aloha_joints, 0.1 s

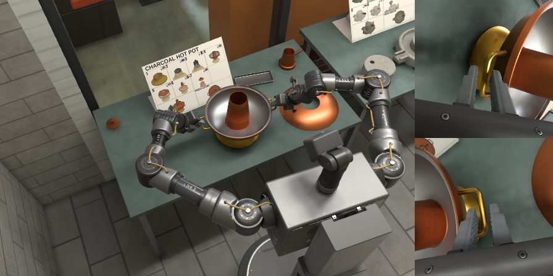R joints 93 29 -91 104 -63 -23 -15, 630 -111 148, 53 29 -80, 0 -94 -34, 19. L joints 93 48 -97 84 -48 24 -42, 645 255 146, 24 -63 -74, -4 -77 64, 19. Torso joints 620. Base. Camera -397 496 1623, 54 -14 -83, -31 -95 -4
[1.628, 0.838, -1.692, 1.463, -0.831, 0.411, -0.737, 0.17, 1.628, 0.513, -1.592, 1.812, -1.096, -0.400, -0.257, 0.17, 0.620, 0.000, 0.000, 0.000]

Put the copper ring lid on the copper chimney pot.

[1.688, 0.885, -1.694, 1.508, -0.882, 0.403, -0.750, 0.17, 1.678, 0.566, -1.595, 1.901, -1.128, -0.391, -0.221, 0.17, 0.621, 0.000, 0.000, 0.000]
